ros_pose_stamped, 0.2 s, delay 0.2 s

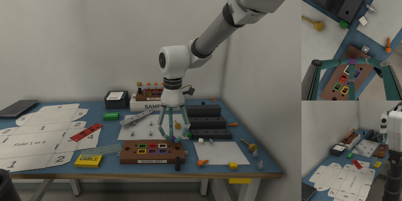R 302 -446 48, 0 0 -100, -100 -9 0, 12, tips 0 -15 198, 14 11 199, -4 2 195. Base. Camera -220 -435 435, 91 11 -41, 10 -99 -4
pose: {position: {x: 0.3019, y: -0.4458, z: 0.0477}, orientation: {x: 0.738, y: -0.675, z: 0.000, w: 0.001}}
gripper: {position: 0.0124}
thumb: {thumb_x: 0.0000, thumb_y: -0.0151, thumb_z: 0.1984}
index: {index_x: 0.0138, index_y: 0.0112, index_z: 0.1989}
middle: {middle_x: -0.0043, middle_y: 0.0024, middle_z: 0.1954}
base: {forward: 0.0000, left: 0.0000, turn_left: 0.000}

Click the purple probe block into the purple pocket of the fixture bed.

pose: {position: {x: 0.2858, y: -0.4236, z: 0.0623}, orientation: {x: 0.842, y: -0.540, z: 0.009, w: 0.000}}
gripper: {position: 0.0000}
thumb: {thumb_x: 0.0000, thumb_y: -0.0053, thumb_z: 0.1955}
index: {index_x: 0.0038, index_y: -0.0038, index_z: 0.1939}
middle: {middle_x: -0.0013, middle_y: 0.0009, middle_z: 0.1940}
base: {forward: 0.0001, left: 0.0000, turn_left: 0.000}
